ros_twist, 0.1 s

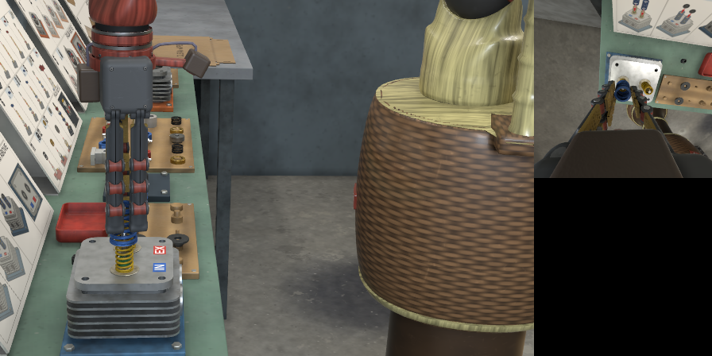R 468 516 163, 0 0 -100, 39 -92 0, 31. Camera 225 1397 534, 9 -94 -34, -99 -11 5

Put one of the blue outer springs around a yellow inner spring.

twist: {linear: {x: -0.003, y: -0.002, z: -0.052}, angular: {x: 0.00, y: 0.00, z: 0.00}}
gripper: {position: 0.026}
